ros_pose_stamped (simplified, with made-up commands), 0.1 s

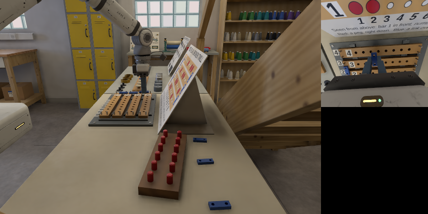R 545 422 81, 0 0 -100, 2 -100 0, 15. Camera 636 -512 348, -2 94 -35, 100 2 -1
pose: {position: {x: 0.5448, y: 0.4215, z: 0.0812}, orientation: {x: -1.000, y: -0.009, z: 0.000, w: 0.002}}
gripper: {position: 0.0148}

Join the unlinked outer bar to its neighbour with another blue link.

pose: {position: {x: 0.5381, y: 0.4758, z: 0.0810}, orientation: {x: -1.000, y: -0.001, z: -0.001, w: 0.003}}
gripper: {position: 0.0000}
